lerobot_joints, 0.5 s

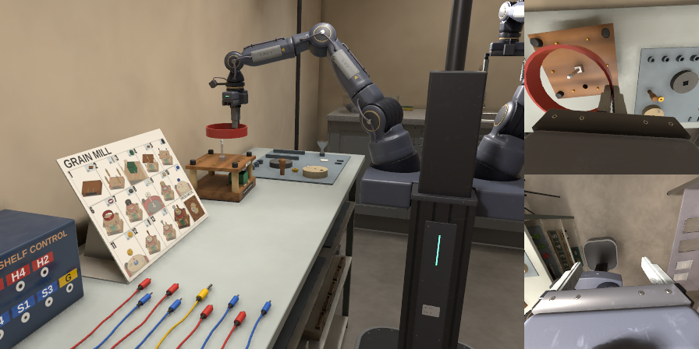R joints -7 9 16 84 -21 95 23, 403 -189 399, 0 0 -100, 0 -100 0, 110. L joints 61 25 -53 68 27 77 -26, 26 710 232, 0 0 -100, 100 -10 0, 4. Torso joints 590. Base. Camera -1413 76 474, 90 33 -27, 35 -94 0
{"right_j1.pos": -7.3, "right_j2.pos": 9.4, "right_j3.pos": 15.5, "right_j4.pos": 84.0, "right_j5.pos": -20.9, "right_j6.pos": 94.7, "right_j7.pos": 22.5, "right_grip.pos": 100, "left_j1.pos": 61.4, "left_j2.pos": 25.0, "left_j3.pos": -52.9, "left_j4.pos": 68.2, "left_j5.pos": 26.6, "left_j6.pos": 77.2, "left_j7.pos": -25.6, "left_grip.pos": 3, "t1.pos": 590.3, "forward.pos": 0.0, "left.pos": 0.0, "turn_left.pos": 0.0}

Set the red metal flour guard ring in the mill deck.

{"right_j1.pos": -7.3, "right_j2.pos": 9.3, "right_j3.pos": 15.5, "right_j4.pos": 84.0, "right_j5.pos": -20.9, "right_j6.pos": 94.7, "right_j7.pos": 22.5, "right_grip.pos": 100, "left_j1.pos": 67.3, "left_j2.pos": 31.3, "left_j3.pos": -49.5, "left_j4.pos": 70.2, "left_j5.pos": 31.6, "left_j6.pos": 69.8, "left_j7.pos": -30.3, "left_grip.pos": 3, "t1.pos": 590.4, "forward.pos": 0.1, "left.pos": 0.0, "turn_left.pos": 0.0}
